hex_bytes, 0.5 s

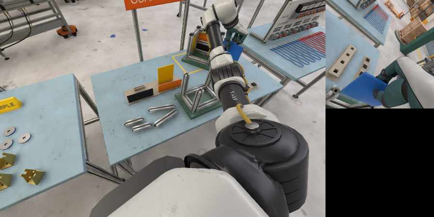R 360 388 667, 9 99 -6, 94 -6 34, 1, tips 14 36 124, 24 51 126, 5 53 125, -10 44 56, -21 39 53. Base. Head -35 55. Camera 766, 0 82 57, 100 0 0

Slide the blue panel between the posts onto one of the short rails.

8307EB8B57F77F680EFFF800800800800800800800800800800800800800800800800800800800800
